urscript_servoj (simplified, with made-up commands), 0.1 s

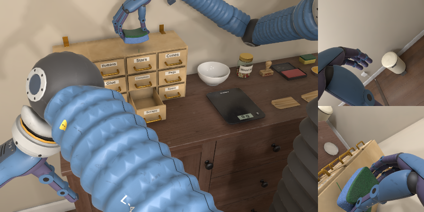R joints -20 56 49 120 64 -85 -6, 456 -724 305, 6 -16 -99, 100 8 5, 85, tips 15 -10 141, 23 91 142, 6 90 142, -10 85 138. L joints 84 24 -75 95 51 -88 66, 799 -14 349, 0 0 -100, -100 0 0, 116, tips 15 27 139, 23 -111 142, 6 -111 142, -10 -112 137. Torso joints 470. Camera 684 309 753, -24 -76 -60, -95 30 0
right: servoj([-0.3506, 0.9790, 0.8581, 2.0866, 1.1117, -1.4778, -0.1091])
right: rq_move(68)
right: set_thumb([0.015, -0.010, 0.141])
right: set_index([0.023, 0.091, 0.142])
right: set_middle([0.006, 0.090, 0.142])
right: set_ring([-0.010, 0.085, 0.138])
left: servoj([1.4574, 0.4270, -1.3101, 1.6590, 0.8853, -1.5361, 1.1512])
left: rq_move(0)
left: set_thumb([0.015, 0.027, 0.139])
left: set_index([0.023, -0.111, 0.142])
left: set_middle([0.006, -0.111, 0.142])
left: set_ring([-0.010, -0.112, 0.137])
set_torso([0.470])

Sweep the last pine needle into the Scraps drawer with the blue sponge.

right: servoj([-0.3604, 0.9827, 0.8622, 2.0880, 1.0662, -1.4756, -0.0572])
right: rq_move(101)
right: set_thumb([0.015, -0.007, 0.141])
right: set_index([0.023, 0.089, 0.142])
right: set_middle([0.006, 0.089, 0.142])
right: set_ring([-0.010, 0.085, 0.137])
left: servoj([1.4566, 0.4273, -1.3104, 1.6593, 0.8847, -1.5354, 1.1515])
set_torso([0.471])
